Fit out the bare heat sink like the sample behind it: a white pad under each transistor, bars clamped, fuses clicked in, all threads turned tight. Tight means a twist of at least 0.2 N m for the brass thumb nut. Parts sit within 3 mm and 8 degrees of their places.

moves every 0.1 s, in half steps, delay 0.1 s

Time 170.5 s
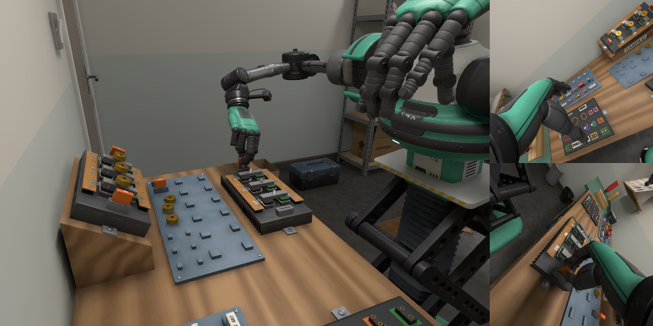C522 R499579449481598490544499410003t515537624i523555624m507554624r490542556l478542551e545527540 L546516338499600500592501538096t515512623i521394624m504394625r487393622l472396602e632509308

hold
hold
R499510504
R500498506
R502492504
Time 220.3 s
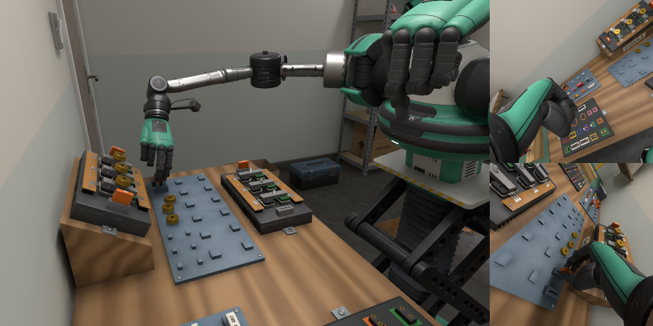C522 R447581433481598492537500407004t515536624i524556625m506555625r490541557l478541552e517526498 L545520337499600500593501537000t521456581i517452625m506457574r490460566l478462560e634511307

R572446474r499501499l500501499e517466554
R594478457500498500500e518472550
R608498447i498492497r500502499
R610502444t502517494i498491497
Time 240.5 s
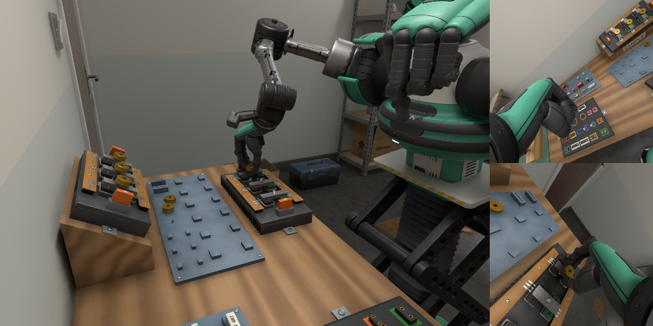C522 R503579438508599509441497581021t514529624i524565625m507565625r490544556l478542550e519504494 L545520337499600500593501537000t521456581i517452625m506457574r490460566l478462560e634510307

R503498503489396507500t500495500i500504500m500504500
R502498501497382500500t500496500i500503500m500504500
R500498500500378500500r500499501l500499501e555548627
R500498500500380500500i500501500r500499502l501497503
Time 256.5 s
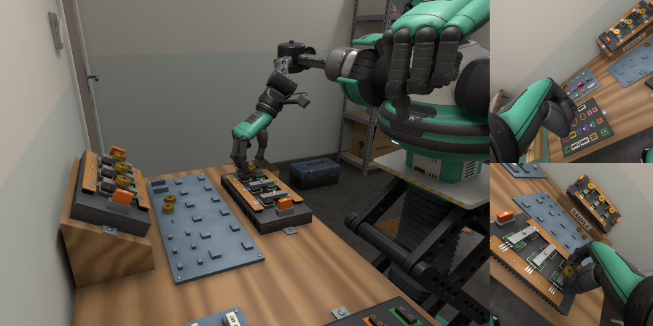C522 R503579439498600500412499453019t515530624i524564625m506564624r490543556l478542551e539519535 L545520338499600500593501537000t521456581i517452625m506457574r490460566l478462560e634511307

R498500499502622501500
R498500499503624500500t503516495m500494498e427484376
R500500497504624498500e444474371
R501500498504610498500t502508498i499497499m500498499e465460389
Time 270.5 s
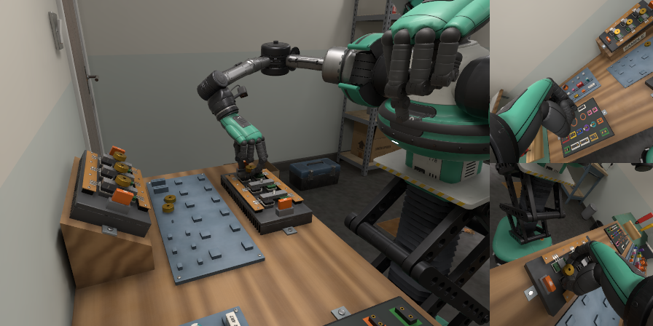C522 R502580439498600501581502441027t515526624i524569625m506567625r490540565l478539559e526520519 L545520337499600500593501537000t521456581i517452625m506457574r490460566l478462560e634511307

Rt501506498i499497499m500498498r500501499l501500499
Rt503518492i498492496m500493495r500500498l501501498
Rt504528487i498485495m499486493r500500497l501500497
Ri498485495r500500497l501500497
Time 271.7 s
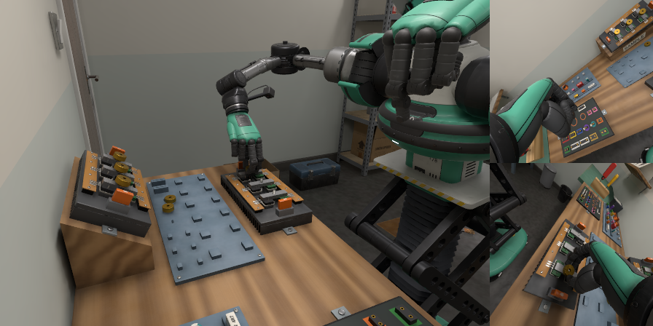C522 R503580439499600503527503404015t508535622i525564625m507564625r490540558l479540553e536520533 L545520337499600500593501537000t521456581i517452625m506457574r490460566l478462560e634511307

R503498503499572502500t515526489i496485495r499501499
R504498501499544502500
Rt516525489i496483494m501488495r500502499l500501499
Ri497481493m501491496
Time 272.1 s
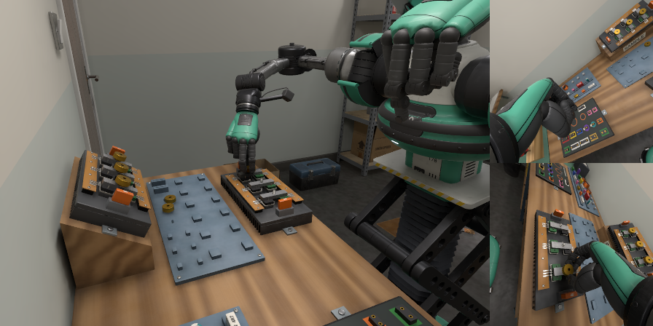C522 R502580440499600503480502402011t508536622i524566625m505559623r490541557l479541551e542522538 L545520337499600500593501537000t521456581i517452625m506457574r490460566l478462560e634511307

hold
Rt511517494i497488496m500494498
Rt502504499i499497499m499498499
Rt500499500i500501500m499500500r500499500
Rt500499500i500501500m500501499
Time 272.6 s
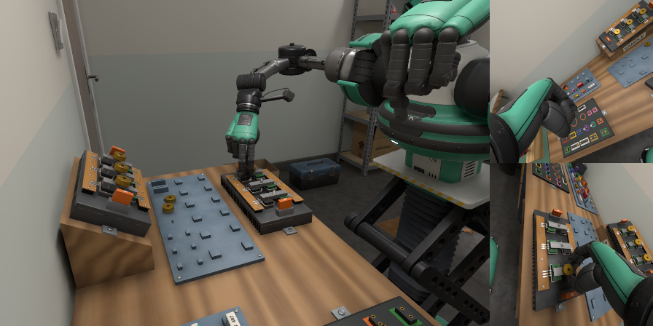C522 R502580440499600503479502402013t507535622i524566625m505561624r490543556l478542551e542522538 L545520337499600500593501537000t521456581i517452625m506457574r490460566l478462560e634511307

Rt501498500i500502500m500501499
Rt502498500i500502500m500501499
Rt504491501i500506500m500506501r500499502l500498502
Rt506488501i499506500m501510501r500499503l500499503
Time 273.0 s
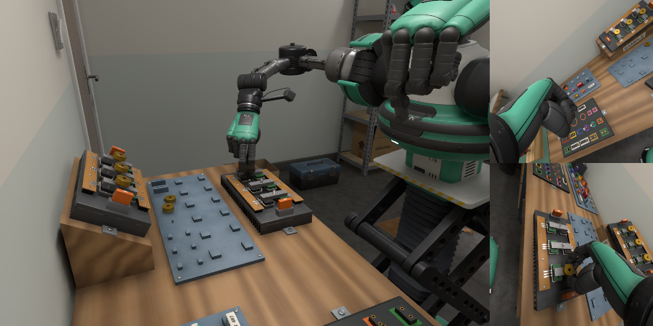C522 R503580440499600503479502402019t508532622i525569626m505564624r490542556l478542551e542522538 L545520338499600500593501537000t521456581i517452625m506457574r490460566l478462560e634511307

R503498500t506490502i499503500m502511502r500499507l501498506
Rt504495501i499499500m501506501l500499504
Ri500498500m500500501
Rm500498500r500500502l500500502
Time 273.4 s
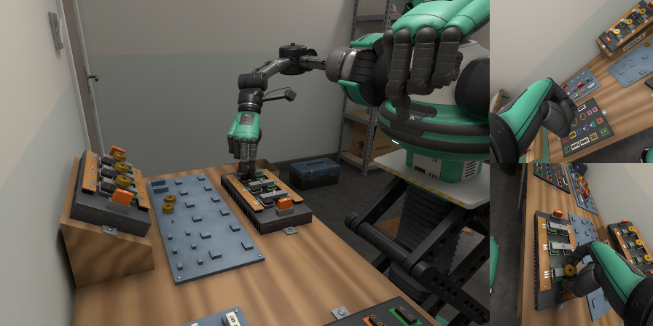C522 R503580440499600503479503402037t514521624i523573626m506574625r491540563l478540556e542522539 L545520337499600500593501537000t521456581i517452625m506457574r490460566l478462560e634511307

Rr500500502
hold
Rr499500502l500500502
R500500500500494500500i500499500m500499500l500499502
R500500497497474500500t501506499i500496499m500497499r499500500l500500501
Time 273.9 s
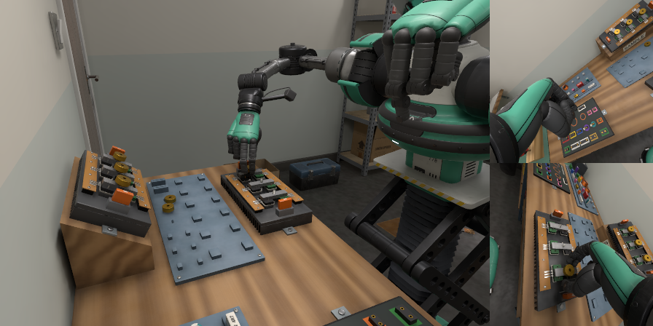C522 R503580440499600503480503402036t514521624i524572626m506572625r490540565l478540559e542522538 L545520337499600500593501537000t521456581i517452625m506457574r490460566l478462560e634511307

R500500494494450500500t501500500i500499500m500499500r500500501l501500501e480492483
R498500496496424499500t500500501i500501500
R497498497498404499500i500502500
R498500499500394500500
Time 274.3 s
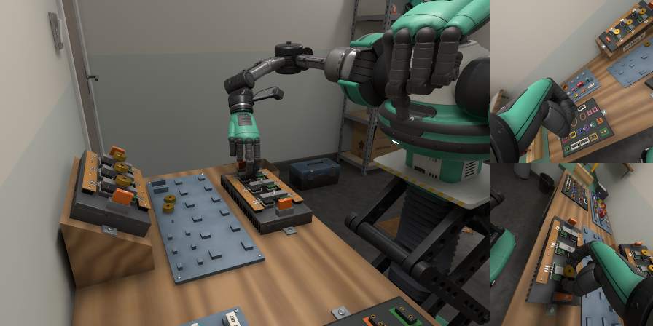C522 R503580439499600500522501402034t515522624i524571625m506571625r490540567l479539560e538521535 L545520338499600500593501537000t521456581i517452625m506457574r490460566l478462560e634511307

R498500499500400500500r500500499e443494431
R499500502502418501500
R497500503505444504500t500506499i500497500m500496500
R499500504503472503500t500512499i500491500m500490500
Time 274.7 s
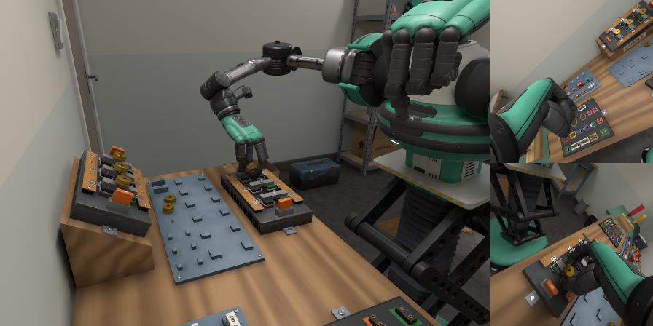C522 R503580439499600501577501436034t515522625i524571625m506571625r490540566l479539560e527520522 L545520337499600500593501537000t521456581i517452625m506457574r490460566l478462560e634511307

R500500503502490501500t500513500i500489501m500488500
Rt500507500i500494500m500498499
Rt501507497i499497498m500496497r500500499l500500499
Rt503520491i498492496m499490494r500500497l500500497
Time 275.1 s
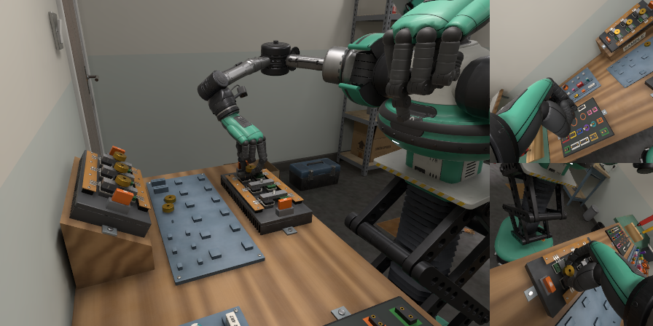C522 R503580439498600502582502442020t515531625i524565626m507566626r490540566l479539560e525520519 L545520337499600500593501537000t521456581i517452625m506457574r490460566l478462560e634511307

Rt504530486i497486494m499484493
Rt504528488r500500497l501500497
R500498500500510500500t504528488i498484495m499483493r500500497l501501498
R500498500499540502500l501501498
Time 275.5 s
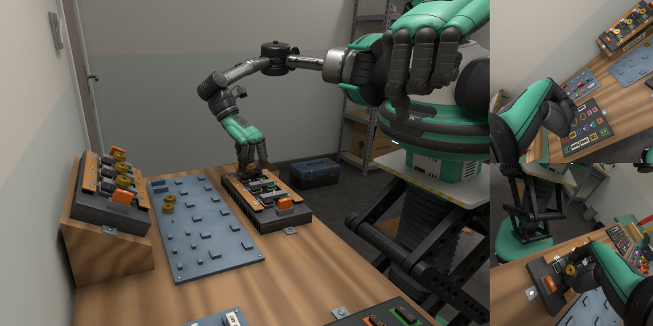C522 R503580439498600502581502442017t514533623i524565625m506565625r490540563l479539556e526520519 L545520337499600500593501537000t521456581i517452625m506457574r490460566l478462560e634511307

R500498503499566502500r500500497l500500498e536498551
R502498504500578500500t505529487l500500498
R502498501500580500500t508528488r500501497l500500498
R502498501500582500500
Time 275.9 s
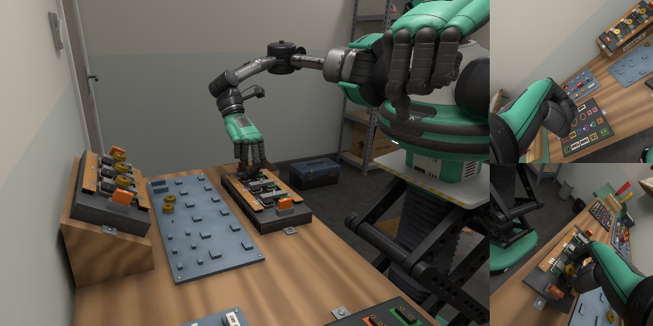C522 R503580440499600503541503409015t509534623i525564625m505564625r490540559l479540554e534520530 L545520337499600500593501537000t521456581i517452625m506457574r490460566l478462560e634511307

R502498501499582502500t512529487i496486495r500501498l500501498
R503498500499580502500
R503498500500570500500t515527488i496485494r500501498e529498527
R504498501500542500500
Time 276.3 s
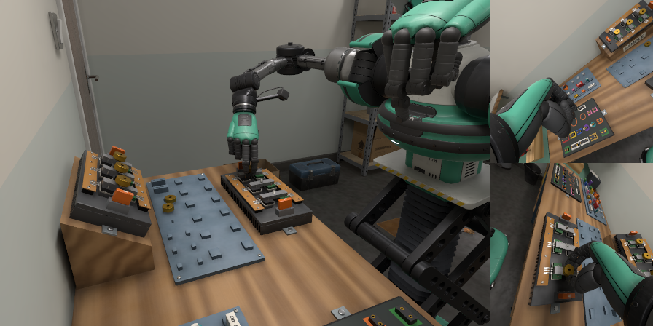C522 R502580440499600502491502400012t507536622i525565625m505561624r490541557l478541552e540521537 L545520337499600500593501537000t521456581i517452625m506457574r490460566l478462560e634511307

Rt517526488i496482493m501489495r499501499l500501499
Rm501492497r499502499
hold
Rt512517494i498488496m500495498r500501500
Rt503504499i500497499m499498499r500499500
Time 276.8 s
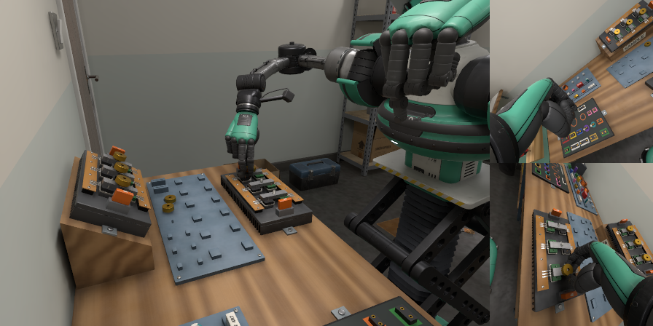C522 R502580440499600502479502402010t508537622i524565625m506559623r490543556l478542551e542521538 L545520337499600500593501537000t521456581i517452625m506457574r490460566l478462560e634511307

Rt500499500i501500500m499500500
R510498501t500499500i500501500m500501500r500499500
Rt501498500i500502500m500501499
Rt501498500i500502500m500502499
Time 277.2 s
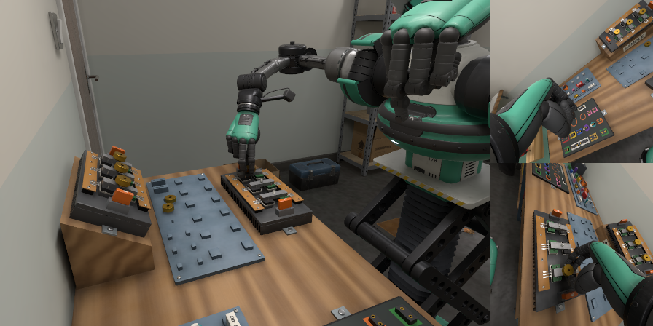C522 R502580440499600502479502402015t506534622i525567625m505561624r490542556l478542551e542521538 L545520337499600500593501537000t521456581i517452625m506457574r490460566l478462560e634511307

Rt503491501i500507500m500507500r500499502l500499501
Rt507487502i499507500m501510501r500499503l501497503
Rt507489502i499504500m502510501r500499507l501498506
Rt505495501i499499500m501506501l500500504
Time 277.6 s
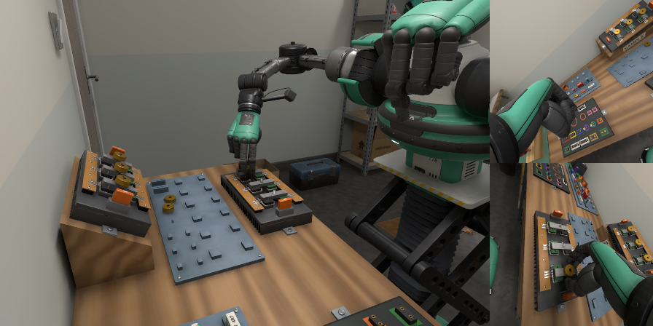C522 R503580440499600503479502402033t511524623i524574625m506570624r490541558l478540553e543521538 L545520337499600500593501537000t521456581i517452625m506457574r490460566l478462560e634511307

Rm500501500r500499504l500500503
Rm500499500r500499503l500500502
Rr500500502
Rr500500502l500500502
hold
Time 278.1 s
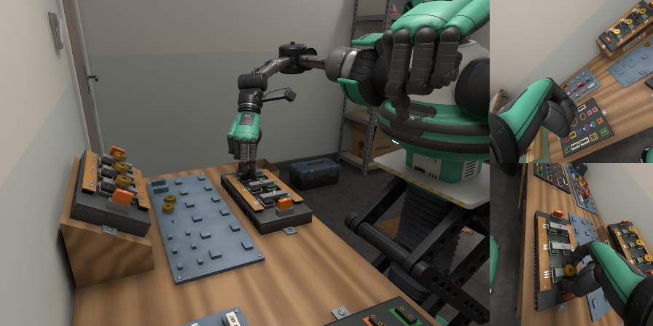C522 R503580440499600503480502402036t514522624i524572625m506573625r490540565l478540558e542521538 L545520337499600500593501537000t521456581i517452625m506457574r490460566l478462560e634511307

R500500500500494500500t501500500m500501500r500500501l501499502
R500498497497476500500t501508499i500496500m500497500r500501500l501499500
R498498496496450499500t501501500i500499500m500498500r500500501l501500501
R497500497497422500500t501509498i500495499m500496499r500500499l500500499
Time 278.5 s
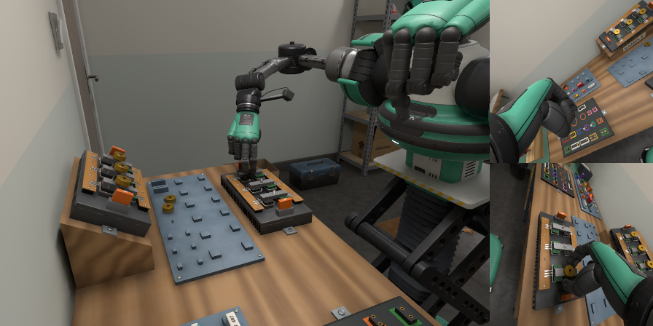C522 R503580439499600502491501400031t515525624i524570625m507571625r490540566l479539559e542521538 L545520337499600500593501537000t521456581i517452625m506457574r490460566l478462560e634511307

R498500499498404499500t500497501i500501500m500500501r500500501l500500501
R498498499500396500500e442492438
R498498499500400500500
R499500502502418501500
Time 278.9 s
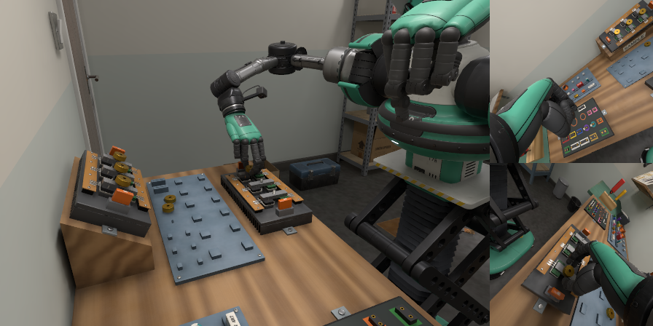C522 R503580439499600500556501417032t515524624i524570625m507571625r490540566l479539560e532520529 L545520338499600500593501537000t521456581i517452625m506457574r490460566l478462560e634511307

R499500504503442503500t500504500i500497500m500496500e472494458
R499500504503470503500t500510500i500491500m500490500r500500499
Rt500512500i500489500m500487500
Rt500503500i500496500m500499499l500500499
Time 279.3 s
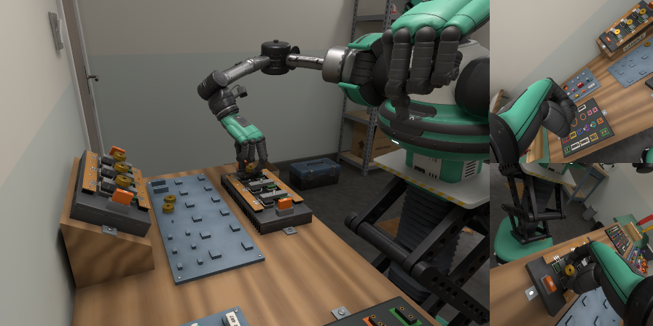C522 R503580439499600501582502442022t515529625i524566626m507566626r490540566l479539560e526519519 L545520337499600500593501537000t521456581i517452625m506457574r490460566l478462560e634510307

Rt501507497i499498498m499496497r500500499l500500498
Rt502520491i498493496m499491494r500500497l501500497
Rt503529487i498487495m499485493
Rt503525490r500500497l501501497
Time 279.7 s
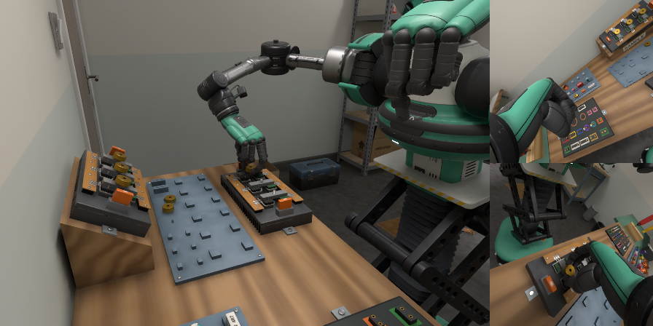C522 R503580439499600502582502442018t515533623i524565625m506566625r490540564l479539558e526519519 L545520337499600500593501537000t521456581i517452625m506457574r490460566l478462560e634511307

R500498500499510502500t504526489i498486495m500484493r500500497
R502500501500540503500l500500498
R502500501502566501500r500500497l500500498
R502498501500578500500i497487496l500500498e543498557
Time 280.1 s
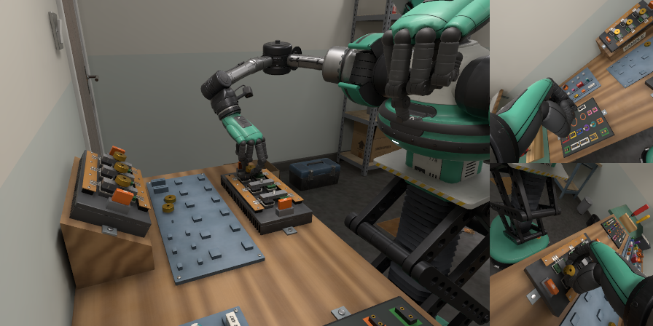C522 R503580439498600502570503428017t512533623i524564624m507566625r490540561l479540555e527519522 L545520337499600500593501537000t521456581i517452625m506457574r490460566l478462560e634511307

R502498501500580500500
R500500500499580502500t508526488r500501498l500501498
R500500500499582502500
R500498500499582502500t513526489r500501498l500501498
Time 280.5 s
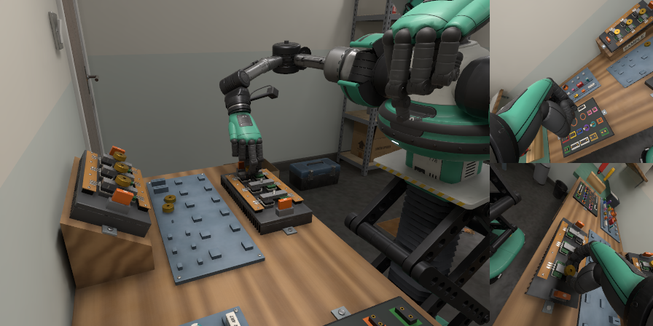C522 R503580440499600503520503402016t508534622i524563624m507566625r490540558l479540553e536520533 L545520337499600500593501537000t521456581i517452625m506457574r490460566l478462560e634511307

R500498500500572500500
R499498502500542500500t516526489r499501499l500501499
R499498502500516500500
hold
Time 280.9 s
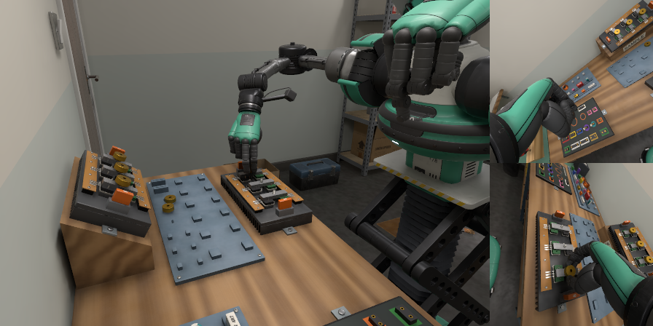C522 R504580440499600503480503402016t509533622i524563624m507566625r490541557l478542551e542522538 L545520337499600500593501537000t521456581i517452625m506457574r490460566l478462560e634511307

Rt516527488m498483492r500502499
Rt511518494i498493498m498488496r500501499
Rt502504499i500498499m500497499r500499500
Rt499499500i500501500m501501500
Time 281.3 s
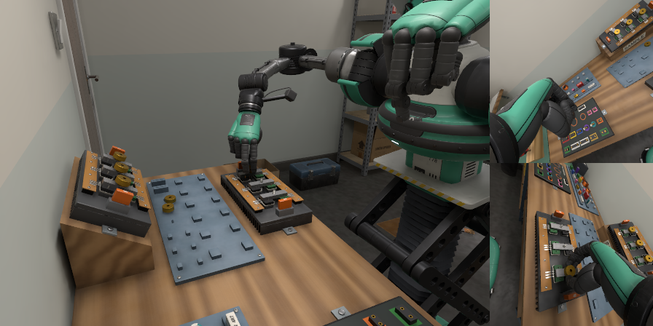C522 R504580440499600503480503402017t510533623i524563624m507566625r490543556l478542551e542522538 L545520337499600500593501537000t521456581i517452625m506457574r490460566l478462560e634511307

Rt499499500i500501500m501501500
Rt499498500i499501500m500501500
Rt500498500i500502500m500502500
Rt501492500i500506500m500506499r500500502l500499501
Rt504492501i499508500m499505499r500500504l501497503
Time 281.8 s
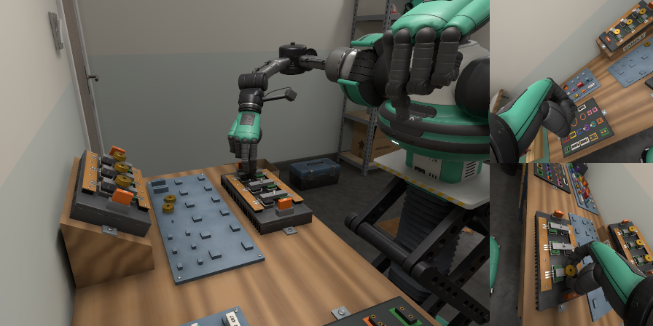C522 R504580440499600503479503402022t509530623i524566625m508569626r490541556l478542551e542521538 L545520337499600500593501537000t521456581i517452625m506457574r490460566l478462560e634511307

R500500500t505493501m499502500r500499503l500499504
Ri500502500m499499500r500499506l500499503
Rt503499501i500499501l500500502
Rm500499500r500500504l500500503
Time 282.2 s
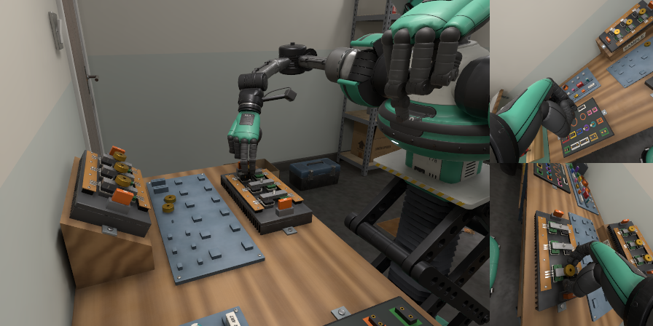C522 R503580440499600503479503402036t513522624i524574625m507573625r490540561l478540555e542521538 L545520337499600500593501537000t521456581i517452625m506457574r490460566l478462560e634511307

Rt501500500r500500502
Ri500499500r500500502l501500502
Rl501500502
R498500499499494502500t500501500i500498500l501499502
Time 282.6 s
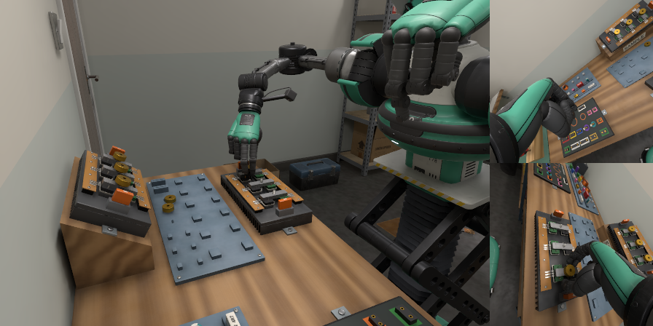C522 R503580440499600503479503402035t515522624i524572626m507572625r490540565l478540558e542521538 L545520337499600500593501537000t521456581i517452625m506457574r490460566l478462560e634511307

R497498497496474502500t501506499i500496499m500497499r500500499l500500501
R495498496494450500500t500501500i500499500m499500500r500501500l500500501e480488483
R497500497498424499500m500499500
R498500499498404499500r500500501
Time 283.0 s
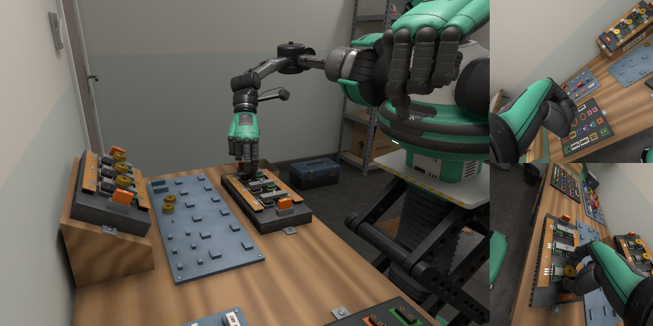C522 R503580439499600501504501400031t515525624i524570625m506571625r490540566l478539559e541521537 L545520338499600500593501537000t521456581i517452625m506457574r490460566l478462560e634511307

R501500498498394499500
R498498499500400500500
R499500502503418503500e455490439
R499502504503442503500t500503501i500495500m500497501
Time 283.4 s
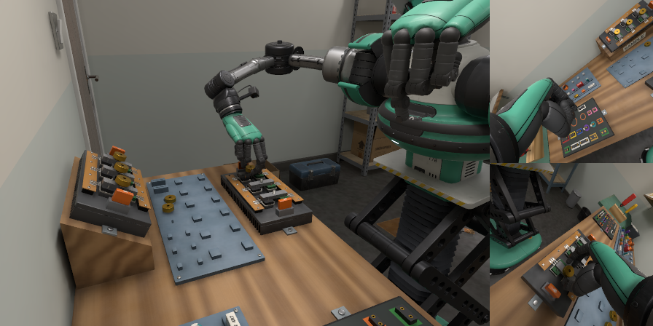C522 R503580439499600501573501432032t515523624i524570626m507571625r490540566l478539560e527519522 L545520337499600500593501537000t521456581i517452625m506457574r490460566l478462560e634510307

R499500504503472503500t500509501i500490500m500491501
R499500502502492501500t500512500i500488500m500488500
Rt500504499i500497499m500499499r500500499
Rt501504498i499497498m499499498r500500498l501500498
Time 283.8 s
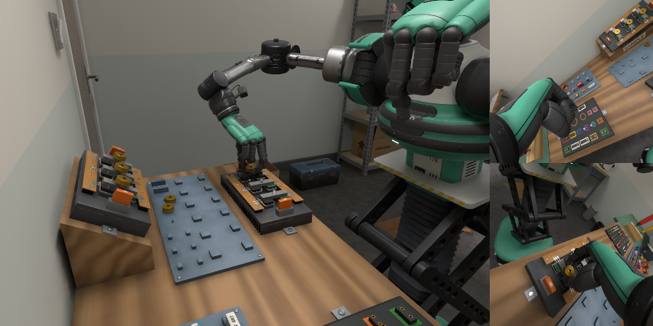C522 R503580439498600502581502442020t515530625i524565627m507565627r490540566l478539560e526518519 L545520337499600500593501537000t521456581i517452625m506457574r490460566l478462560e634510307

Rt501505497m499499497r500500497
R499500502500510500500t501512497i499490498m500490497l500500497
R500500503500538500500i499489498r500501498
R500500503500566503500t501512498i499488498m500489498r500501498l500500498
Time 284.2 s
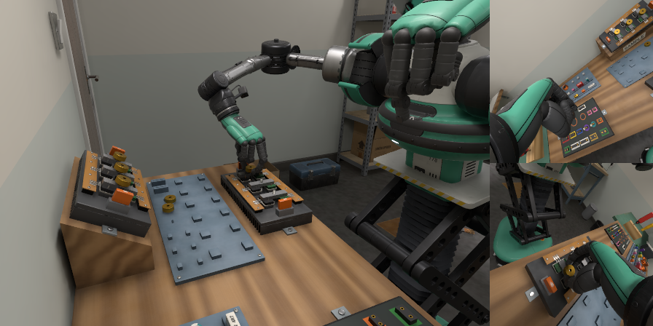C522 R503580439499600502578502438019t515531624i524565626m507566625r490540563l479539557e526518519 L545520337499600500593501537000t521456581i517452625m506457574r490460566l478462560e634510307

R500500503500580503500t502514497m499490497r500501498
R500500503500582500500t504515495m499489496
R500500503500582500500t506517495i497491497m499488496r500500498l500501499e547500553
R499500502499582502500t508518495m499487495
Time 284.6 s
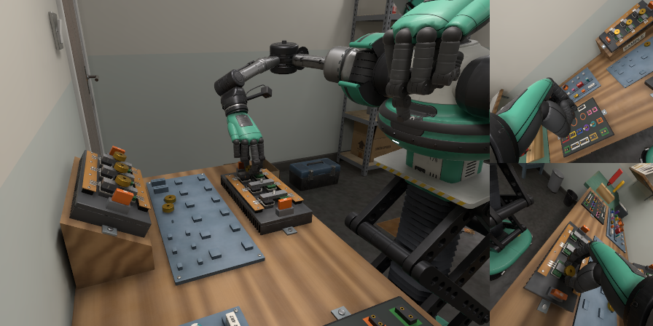C522 R504580440499600503534503406017t510532624i525561626m507566626r490541561l479540556e534520530 L545520337499600500593501537000t521456581i517452625m506457574r490460566l478462560e634510307

R499500502499582502500t510518494i497491497m499485494l500501499
R497500500499574502500t511519493m499484493r500501499
R494498500499546502500t509520493m499482493l501500499
R490498502t503519493m498481492r500501499
